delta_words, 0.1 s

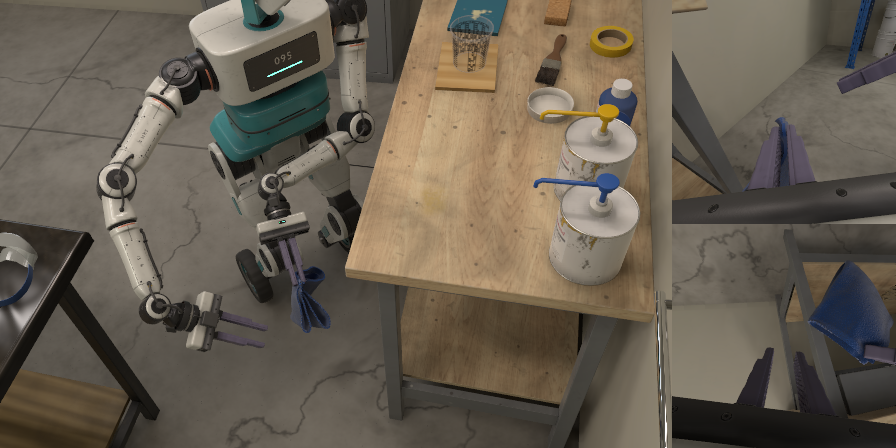R -320 1414 831, 82 58 2, 18 -28 94, 30. L -234 1418 990, 26 44 -86, -94 -8 -32, 9. Camera 2144, -8 77 63, 100 10 0

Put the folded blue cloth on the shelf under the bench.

R down 20 L down 20 away 1 tipaway 0 close 4
